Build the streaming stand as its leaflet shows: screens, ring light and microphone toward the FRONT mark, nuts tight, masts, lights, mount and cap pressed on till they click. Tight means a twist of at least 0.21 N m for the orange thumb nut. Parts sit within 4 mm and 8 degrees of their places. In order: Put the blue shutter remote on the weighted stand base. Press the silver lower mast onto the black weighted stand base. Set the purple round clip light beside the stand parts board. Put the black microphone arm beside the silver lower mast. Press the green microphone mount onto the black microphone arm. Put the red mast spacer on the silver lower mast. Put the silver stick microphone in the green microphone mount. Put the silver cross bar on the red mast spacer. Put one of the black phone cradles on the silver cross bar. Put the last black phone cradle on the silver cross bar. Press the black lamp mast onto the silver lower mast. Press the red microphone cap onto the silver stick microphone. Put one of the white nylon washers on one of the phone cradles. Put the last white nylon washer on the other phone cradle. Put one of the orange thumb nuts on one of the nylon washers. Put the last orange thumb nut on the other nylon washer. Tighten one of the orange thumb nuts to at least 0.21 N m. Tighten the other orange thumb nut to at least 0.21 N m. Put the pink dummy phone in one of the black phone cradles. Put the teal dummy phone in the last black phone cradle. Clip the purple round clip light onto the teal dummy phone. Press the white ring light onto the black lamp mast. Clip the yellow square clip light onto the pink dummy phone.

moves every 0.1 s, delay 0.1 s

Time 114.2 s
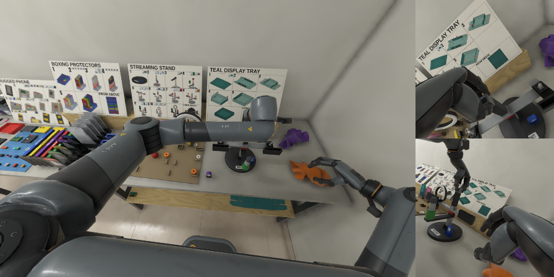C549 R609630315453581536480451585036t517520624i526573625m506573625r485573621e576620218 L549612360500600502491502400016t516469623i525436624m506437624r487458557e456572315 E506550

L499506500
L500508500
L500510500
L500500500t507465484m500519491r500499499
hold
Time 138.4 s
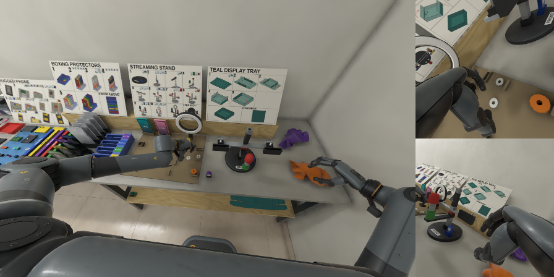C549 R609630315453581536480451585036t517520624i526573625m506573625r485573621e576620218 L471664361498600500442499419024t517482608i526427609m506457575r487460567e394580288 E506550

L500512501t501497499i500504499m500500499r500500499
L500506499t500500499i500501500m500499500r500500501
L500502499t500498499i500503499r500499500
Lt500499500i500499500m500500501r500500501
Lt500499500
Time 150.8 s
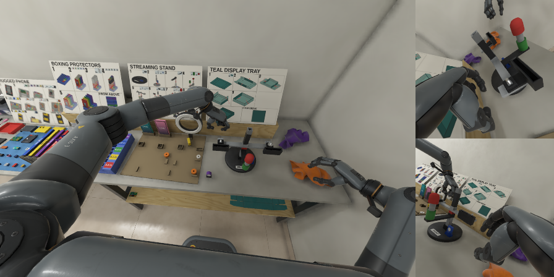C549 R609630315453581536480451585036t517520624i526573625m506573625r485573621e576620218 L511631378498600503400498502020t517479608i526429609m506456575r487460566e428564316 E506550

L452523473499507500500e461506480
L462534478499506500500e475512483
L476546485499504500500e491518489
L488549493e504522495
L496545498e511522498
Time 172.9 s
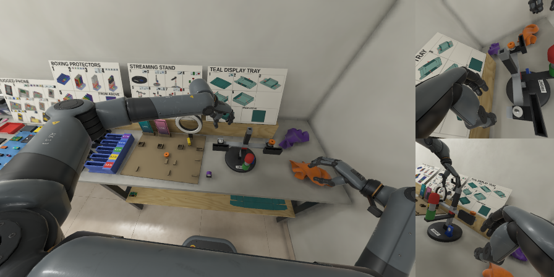C549 R609630315453581536480451585036t517520624i526573625m506573625r485573621e577620218 L516616374499600503412501452050t516487623i527421624m506420625r487459567e419559313 E506550

L442521496499491500500
L442521493499491500500
L443522491499491500500
L443521491500491501500
L443521491500491501500
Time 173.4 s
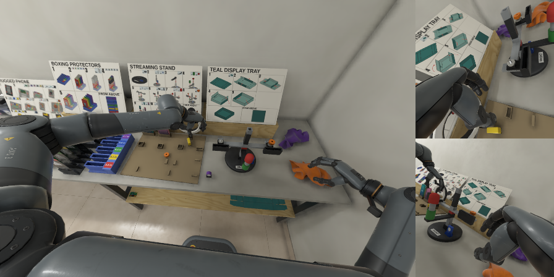C549 R609630315453581536480451585036t517520624i526573625m506573625r485573621e577620218 L483628372499600502422501438050t516487623i527421624m506420625r487459567e398559300 E506550

L443521490499491500500
L444522490499491500500
L446525491499492500500
L452529492499493500500e489496483
L464532494500494500500
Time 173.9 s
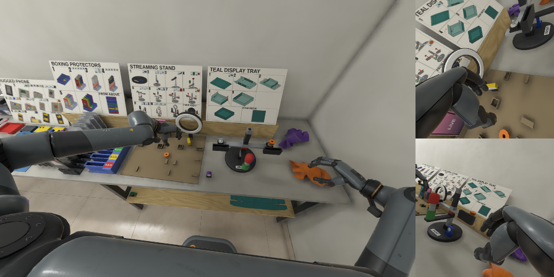C549 R609630315453581536480451585036t517520624i526573625m506573625r485573621e577620218 L452641367499600501433500425050t516487623i527421624m506420625r487459567e384557284 E506550

L477534497500496500500
L488533498
L496528499
L499520499500499501500
L500513500
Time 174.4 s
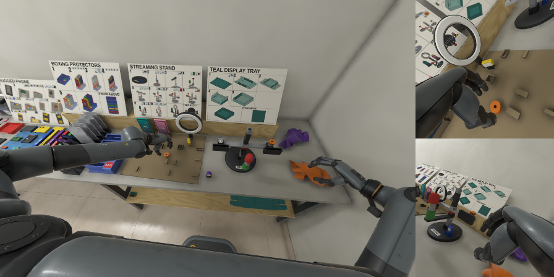C549 R609630315453581536480451585036t517520624i526573625m506573625r485573621e577620218 L440658365499600501438500422050t516487623i527421624m506420625r487459567e384563282 E506550

L500507500
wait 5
L500499500
hold
hold
hold
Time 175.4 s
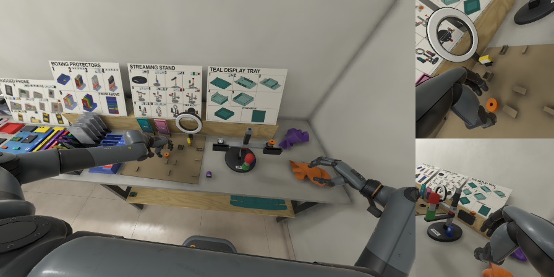C549 R609630315453581536480451585036t517520624i526573625m506573625r485573621e576620218 L440662365498600501439499421050t516487623i527421624m506420625r487459567e385566282 E506550

L500508499500500499500t500494500i499505500m500506500
L500516499t500488500i499511500m500511500
L500517499t500488500i499511500m500512500
L500512500t500489500i499511500m500512500
L500506500t500492500i500504500m500506500
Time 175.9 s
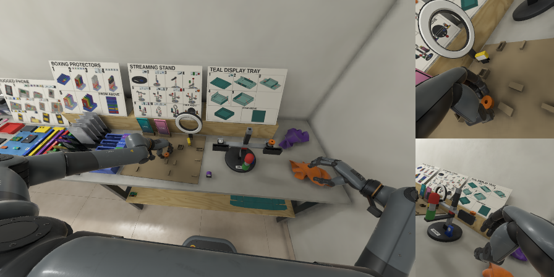C549 R609630315453581536480451585036t517520624i526573625m506573625r485573621e577620218 L440668365499600500439500421028t516476624i526431624m506431625r487459567e386570282 E506550

L500502500t500501500i500504500m500504500
Lt501495498m500503498r500500499
Lt502487496i500505498m500507497r500500497
Lt502479494i499508498m500509496
L499500500t502481494r500500497
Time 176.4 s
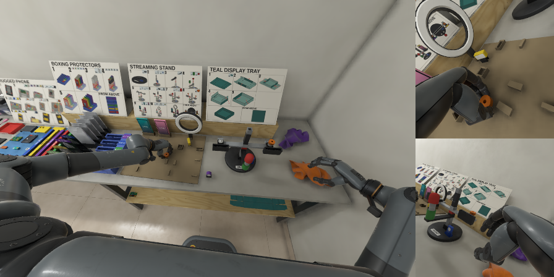C549 R609630315453581536480451585036t517520624i526573625m506573625r485573621e576620218 L440669365499600501439500421021t517473623i525435624m506435624r487459565e386571283 E506550

Lt501481494i499509497m500511496r500500497
L500500500i499509497r500500497
Lt501482495r500500497
Lr500500497
hold
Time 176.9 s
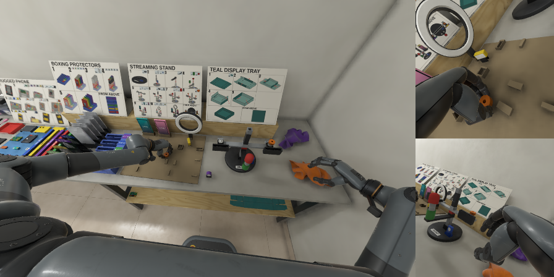C549 R609630315453581536480451585036t517520624i526573625m506573625r485573621e576620218 L440669365499600501439500421020t516472623i525436624m506435624r487459560e386571283 E506550

Rt500497500i500505501m500502500r500499499 Lr500499497
Rt499487501i501516502m500511501r501487493
Rt500475501i502523501m500523502r502471476
Rt500473498i503527497m500529500r502469457 Lt502481494r500499499
Rt500479497m500523499r501483459
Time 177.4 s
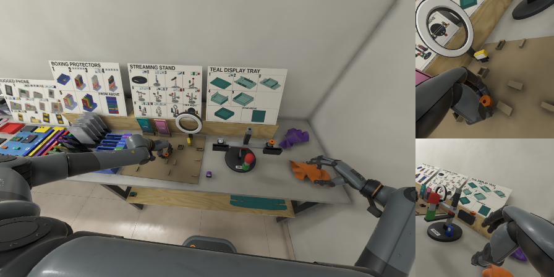C549 R609630315453581536480451585072t517503625i528592627m506589627r487551605e576620218 L440669365499600501439500421020t516472623i525436624m506435624r487458557e386571283 E506550

Rm500513498r500496472
Rt500495499r500499490
Rr500500494
R500500501500499500500t500502501i499493502m500498500r500500497 L500499500
R498499503499496499500t500508502i499487502m500492500 L500494500
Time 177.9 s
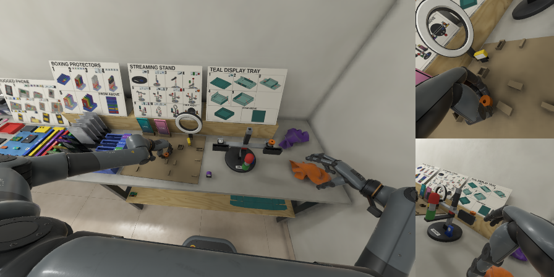C549 R609630315453581536480451585096t517487622i529606623m506607625r487540568e576620218 L440669365499600501439500421020t517472623i525436624m506435624r486458556e386571283 E506550

R495497507498492498500t500511502i498484501m500488500 L500486500
R492495513498486496500t500511501i499489500m500488500 L501477501
R489493518497480494500t500512500i499490500m500488500 L505469501500499500500
R484491523497474492500t500510500i499489500m500488500 L514463500500495500500
R481489527497469490500t500510500i499489500m500488500 L525461499499490500500
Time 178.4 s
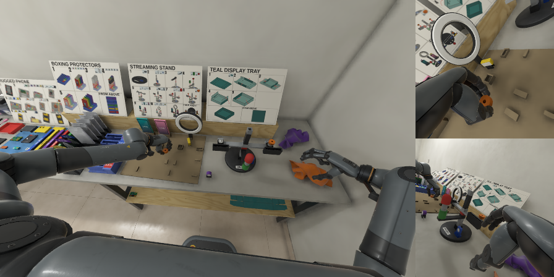C549 R605628321452586520455457578068t517503624i527586625m506590625r487540567e586618225 L442657365499600501440500420020t517472623i525436624m506435624r486458556e384565282 E506550

R479487530498466488500t500511500i499490500m500488500e538473546 L538465499499485500500
R478487531500465487500t500510500i500495500m500490500e542461544 L548470500500482499500
R478488530501465488500t500509500i500497500m500495500e537455545 L552475500501480499500
R478488529503465488500t500501499i500497499e525454549 L554478499501479500500e523525523
R477488528505465489500t501513498i499492498m500492498r500500498e515454551 L555479499501479500500
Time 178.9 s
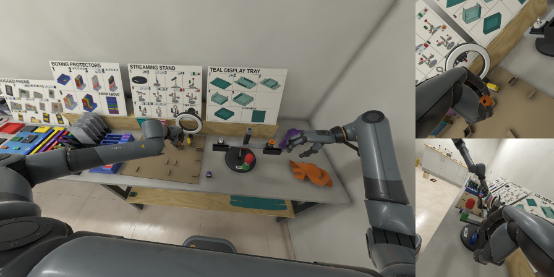C549 R594622336470595491408474531041t517517624i526574625m506576625r487540567e606600250 L465640364500600501469501405020t517472623i525436624m506435624r486458556e387571283 E506550

R476488527506465490500t500502500i500500499m500498500r500500499e506454550 L554479499501479500500
R478489526507466490500t500509499i500497500m500496499r500500499e496459547 L554479499500479500500
R480491524508468491500t499496501i500504501m500503501r500500501e489465542 L554479499500480500500
R482494520508472494500e487471534 L552481498501481500500
R484497517507475495500e486476527 L548483498501482500500
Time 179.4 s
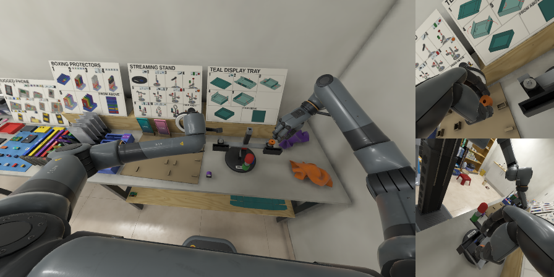C549 R583617350494600492406492466033t517523623i526572624m506572624r487540566e608577277 L496628364501600502509502400020t517472623i525436624m506435624r486458556e410583300 E506550

R488502513506480496500t500498500e488482520 L542485498501484500500
R492506509505485497500i500501500e491489514 L537489498500486501500
R496509504503492499500e496495506 L530496499500489501500
R499510500e499502500 L522503499501492500500
L512508499501496500500
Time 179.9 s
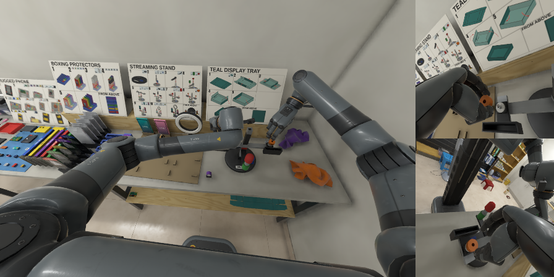C549 R579620356500600499419500441038t516520624i526574625m506574625r487540567e602568287 L516622363500600503535503406020t517472623i525436624m506435624r486458556e437586309 E506550

R499501499 L503508499
L499505500500500499500
hold
R500500500
hold
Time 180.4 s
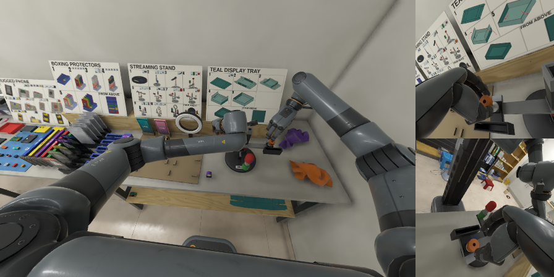C549 R579620356500600500419500441038t516520624i526574625m506574625r487540567e603569287 L518625363500600504537503407020t517472623i525436624m506435624r486458556e440587309 E506550

hold
L500500499
hold
hold
L500500499
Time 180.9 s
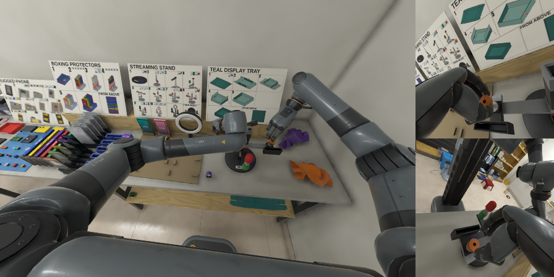C549 R579621356500600500419500441038t516520624i526574625m506574625r487540567e602569287 L518625363500600504537503407020t517472623i525436624m506435624r486458556e440587309 E506550

hold
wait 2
R500507499t500502500i500499500m500499500 L500503500500500502500
R501514498499500499500t501508499i500497500m500496499r500500499 L501505501499500503500
R501518498t500503500i500499500m500499500r500499500 L502505501
R501517500t501508499i500496500m500496499r500500499 L501505500
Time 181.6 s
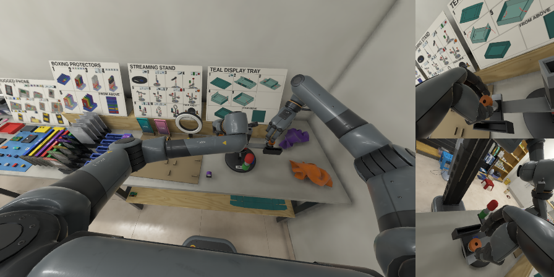C549 R579624355501600499419500441035t517522624i526573625m506573625r487540566e602570287 L518626363498600503537504407020t517472623i525436624m506435624r486458556e441587309 E506550

R501514500t500497500i500499500m500501500r500500501 L500505500
R500510500 L499505500
R500506500i500501500 L500504499
R501503500 L500504499
L501504500
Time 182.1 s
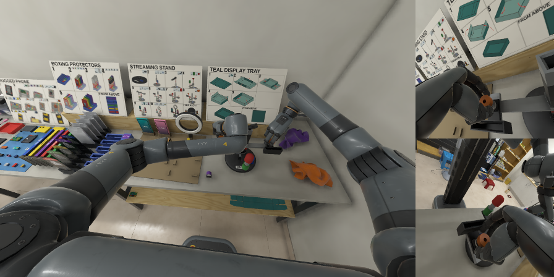C549 R580631355501600499419500441033t517522623i526571625m506572624r487540567e600573287 L518629363498600503537504407020t517472623i525436624m506435624r486458556e442588308 E506550

L501504500
hold
hold
R500500500
hold
Rt500502500i500497500m500498500 Lt501482495
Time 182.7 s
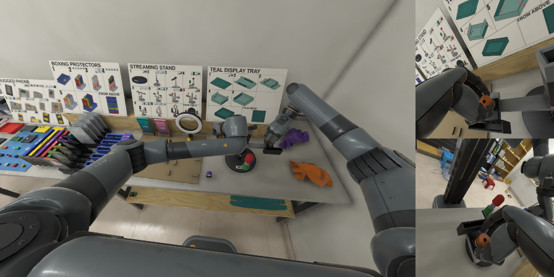C549 R580631355501600499419500441034t517522623i526571625m506572624r487540567e600573287 L518630363498600503537504407020t516472623i525436624m506435625r486458556e442588308 E506550

R500499500500503501500t500508500i499492500m500492500 L500500500499503499500
R500499500500510501500t500511500i499490500m500489500 L499499500498511498500t502483495i500507498
R500500500501528500500t500504500i500499500m500499500r500500499 L499499500498528498500e470491501
R500501500501544500500t501508498i500497499m500498499r500500497 L500500499499545500500
R500500499500551500500t502516495i500494498m500495497e533505457 L499500498500553500500t501483495m500510496
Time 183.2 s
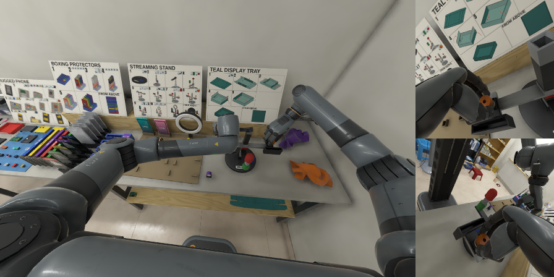C549 R579631355501600499405500468024t516527624i525566625m506567625r487540567e604574282 L518630363500600501508501400020t517472623i525436624m506435624r486458556e435587308 E506550

R500500500500552501500t502516495i499493498m500492497r500500497 L499501499500554500500
R500500500501552501500t502516495i499490497m500490496r500500497 L499500500500554500500e470473501
R501500500501552500500m500490497r500500497 L499500500499553499500
R500500501501547500500t502515496r500500497 L499500500499548499500
R500500501501541501500r500500497e508504474 L499500501499543500500
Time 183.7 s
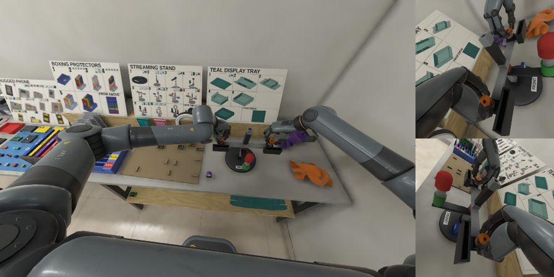C549 R579632355501600498420502561021t517530623i525566624m506567624r487540562e619574260 L518631362499600501419500441020t516472623i525436624m506435624r486458556e418574309 E506550

R500500500501538501500e499522477 L499500502500540500500
R501500500501539500500r500501497e494528482 L499500502500540500500
R500500501501539500500 L499499502499540500500
R500500502501542500500 L499500501499544500500
R500501502500547500500t501516495r500501499 L500500501499550500500
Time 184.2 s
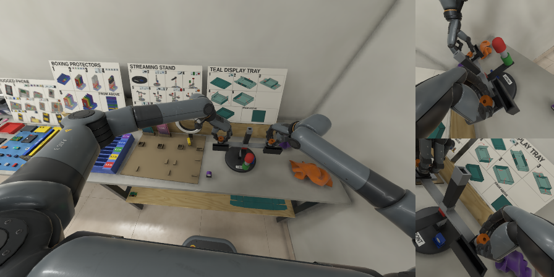C549 R578631355499600499484501599021t517529623i525565624m506566624r487541557e619583249 L517630363499600502401499515020t516472623i525436624m506435624r486458556e423566314 E506550

R501501502500551500500 L500500500499546500500
R501501502500552499500 L501500500499536500500
R501500501500546499500 L501500500499523501500
R501500501500535499500e480508523
R501500501500521499500 L501500499500502501500
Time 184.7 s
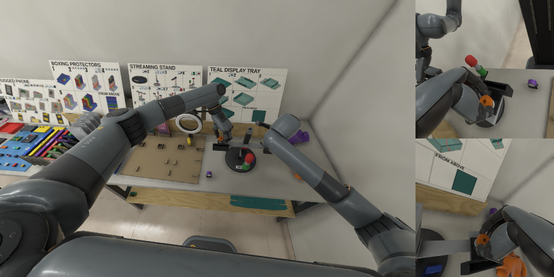C549 R578631356499600500567501574021t517528623i525564624m506566624r487542557e605598257 L517630363500600501430499572020t517472623i525436624m506435624r486458556e445567317 E506550

hold
Rt502518495i499493498m500493497r500501500
R501500500500500500500
hold
Rt502517495 Lt501485496m500509497
R501500500500498500500t501508498i500497499m500496499 L501499500500499500500t500493498i500503499m500504498
